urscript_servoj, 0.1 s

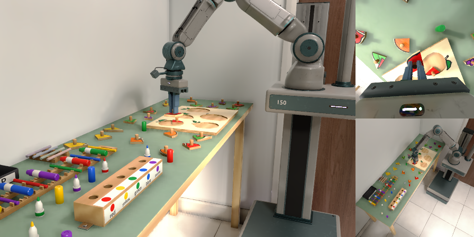R joints 79 47 28 101 -32 40 -9, 331 -451 87, 1 0 -100, -42 -91 0, 11. Torso joints 534. Base. Camera 1512 70 369, -89 -38 -24, -39 92 1
servoj([1.3860, 0.8289, 0.4886, 1.7541, -0.5607, 0.6978, -0.1605])
rq_move(229)
set_torso([0.534])
set_base([0.000, 0.000, 0.0000])

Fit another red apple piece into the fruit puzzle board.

servoj([1.4986, 0.8509, 0.5418, 1.7912, -0.6608, 0.6876, -0.4034])
rq_move(255)
set_base([0.000, 0.000, 0.0005])
